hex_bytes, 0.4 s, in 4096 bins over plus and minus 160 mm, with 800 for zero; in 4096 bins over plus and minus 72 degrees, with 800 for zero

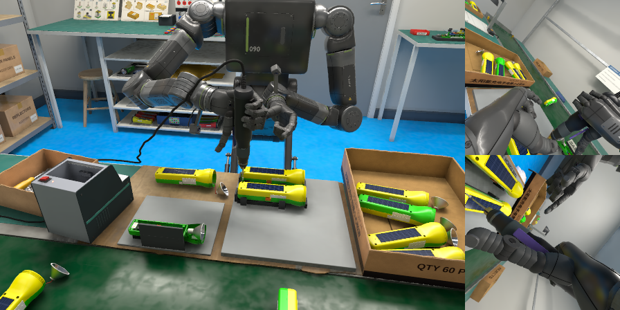R 58 327 684, 40 13 -91, 91 5 41, 20, tips 120 -1 27, 20 36 83, 5 31 82, -14 37 82, -27 34 82. L 103 394 830, -60 13 -79, -80 -4 60, 55, tips 15 1 124, 15 -94 125, 6 -44 74, -10 -40 66, -21 -39 59. Camera 1322, 0 50 87, 100 -1 0

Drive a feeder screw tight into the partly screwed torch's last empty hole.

80A807808800800800CD98008008008008008008008008008008008008008008008008008008008008006E9800800800800800800800800800800800800800800800
